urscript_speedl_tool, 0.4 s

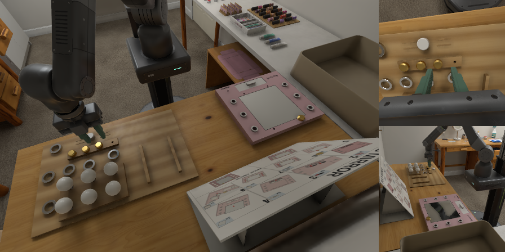R -318 478 312, 1 100 0, 94 -1 35, 36. Base. Camera 553, -2 81 59, 100 3 0

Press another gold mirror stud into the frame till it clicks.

speedl(in_tool([0.006, -0.024, 0.018, 0.00, 0.00, 0.00]), a=5)
rq_move(171)
set_base([0.000, 0.000, 0.000])
